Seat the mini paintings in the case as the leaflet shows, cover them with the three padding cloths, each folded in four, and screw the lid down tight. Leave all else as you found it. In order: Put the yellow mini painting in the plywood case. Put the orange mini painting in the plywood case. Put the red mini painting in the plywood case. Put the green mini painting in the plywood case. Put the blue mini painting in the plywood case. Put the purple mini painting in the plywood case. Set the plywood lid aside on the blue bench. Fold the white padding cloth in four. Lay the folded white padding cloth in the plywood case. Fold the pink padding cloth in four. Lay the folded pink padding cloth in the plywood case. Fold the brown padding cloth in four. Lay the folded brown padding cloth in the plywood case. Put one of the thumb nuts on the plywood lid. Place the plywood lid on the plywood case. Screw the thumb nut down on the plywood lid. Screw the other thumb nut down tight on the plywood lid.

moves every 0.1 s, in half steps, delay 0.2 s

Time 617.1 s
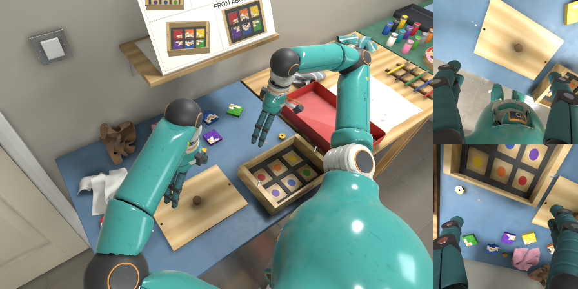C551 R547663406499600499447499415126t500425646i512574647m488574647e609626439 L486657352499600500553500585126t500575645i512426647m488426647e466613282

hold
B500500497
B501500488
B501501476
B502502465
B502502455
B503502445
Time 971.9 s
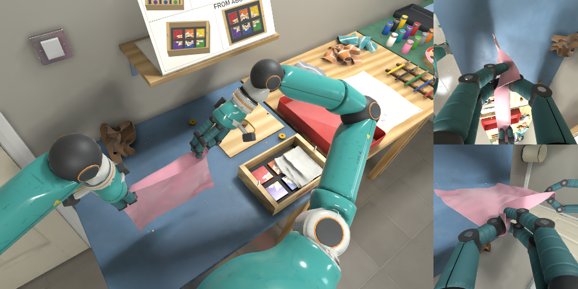C551 R495636360437571467448431450000t500497645i512505646m488501647e597627385 L453639332503595530448476582000t500502645i512496647m488497647e402613267

L501490492502494507500
R501502498
hold
hold
hold
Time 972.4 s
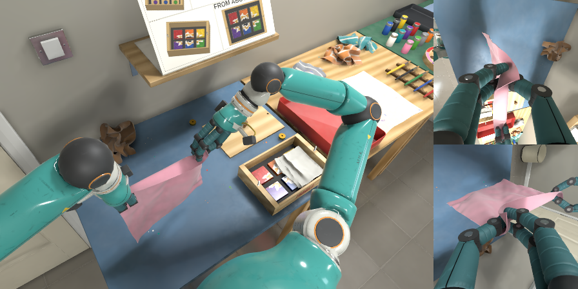C551 R495637358437571467448431451000t500497645i512505646m488501647e597627385 L453636330494594533445470578000t500502645i512496647m488497647e404610267

hold
hold
hold
hold
hold
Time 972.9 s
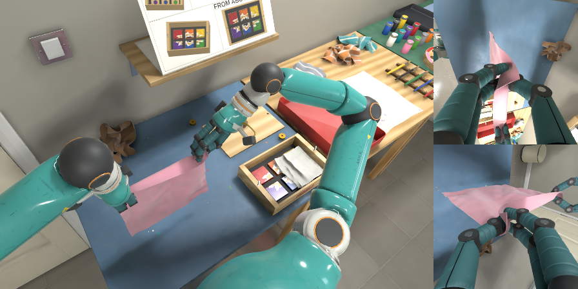C551 R495637358437571467448431451000t500497645i512505646m488501647e597627385 L453636330495594533445470578000t500502645i512496647m488497647e404610267

hold
hold
hold
hold
hold
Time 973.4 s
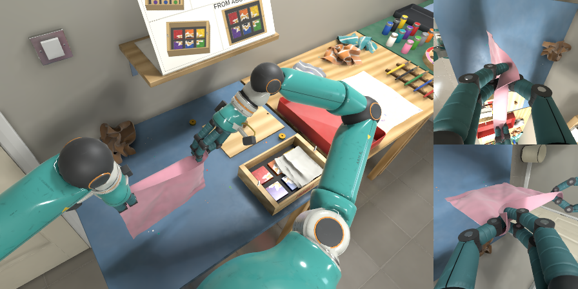C551 R495637358437571467448431451000t500497645i512505646m488501647e597627385 L453636330495594533445470578000t500502645i512496647m488497647e404610267

hold
hold
hold
hold
hold
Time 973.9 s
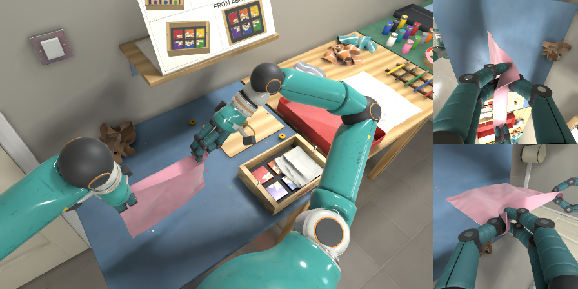C551 R495637358437571467448431451000t500497645i512505646m488501647e597627385 L453636330495594533445470578000t500502645i512496647m488497647e404610267

hold
hold
hold
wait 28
R505506493 L505508493
R509514488498500499500 L509516486
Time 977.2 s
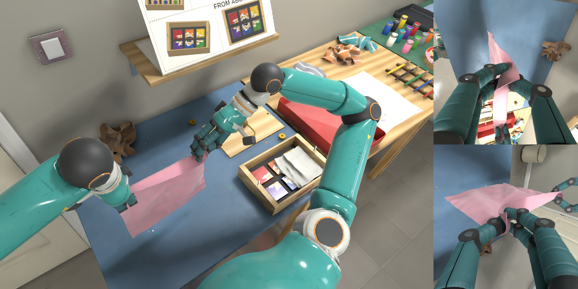C551 R495637358437571467448431451000t500497645i512505646m488501647e597627385 L453636330495594533445470578000t500502645i512496647m488497647e404610267

R512524485496502499500 L512524483498500499500
R512530483494502498500 L512530483e493512502
R509536488e520504490 L509536488496500499500e488520509
R504540495 L504540495495500496500e488522510
R496538505498500499500 L495540507495500496500
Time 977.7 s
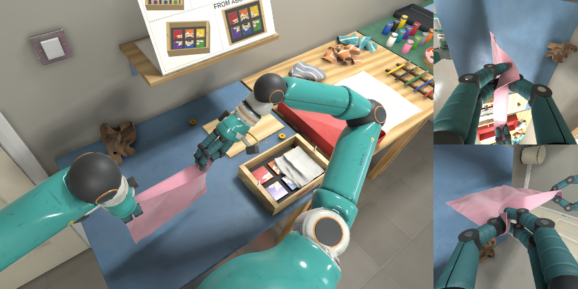C551 R497643355438570466446430453000t500497645i512505646m488501647e601629384 L456642327495595532445471578000t500502645i512496647m488497647e403611266

R488538517 L488536517495500496500
R483534524 L483532524493500495500
R482528527 L481528529495500496500
R480524531 L480524531494500498500
R480522533 L478520530494500498500
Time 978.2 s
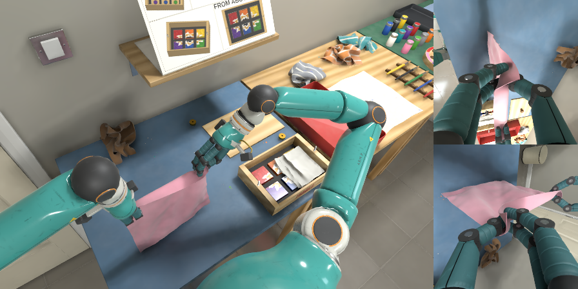C551 R495653358438570465446429454000t500497645i512505646m488501647e602631384 L453652330499596527444477580000t500502645i512496647m488497647e399617269

R478520532 L477518534495500496500
R478516532 L477516534495500496500
R477516534 L477516534495500496500
R478518532 L477516534495500496500
R478520532 L478518532494500498500
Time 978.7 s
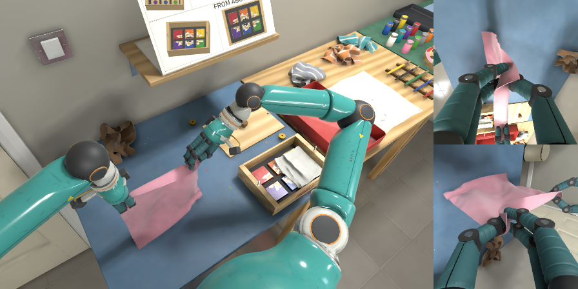C551 R489658367438570465446429454000t500497645i512505646m488501647e597633388 L447658339502598522443483581000t500502645i512496647m488497647e398622273

R478520532502502501500 L478520532494500498500
R478522530e482502508 L480522533497502497500e502508513
R480524531 L480522531497500497500
R481524529 L479522529497500497500
R479526529 L478526530495500496500
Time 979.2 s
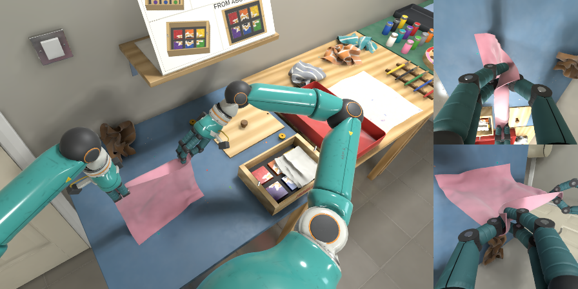C551 R483663376438570466446430454000t500497645i512505646m488501647e592635391 L441663348505598517444489582000t500502645i512496647m488497647e398625278

R479526529 L480526531
R482526527 L481528529496500499500
R482528527 L482528527496500499500
R482530527 L482530525496500499500
R482532525 L482530525497500497500
